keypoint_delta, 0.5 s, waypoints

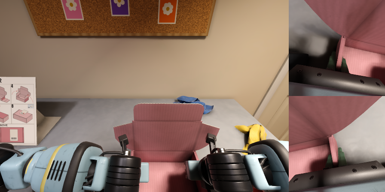R 181 462 250, 1 87 49, 100 -1 -1, 9. L -44 460 247, 0 86 51, 100 1 -1, 9. Base. Head 0 31. Camera 482, 0 52 85, 100 0 0

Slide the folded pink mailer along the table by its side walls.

R499481496486497505512496506 L503483497509498506483497505 B500500500
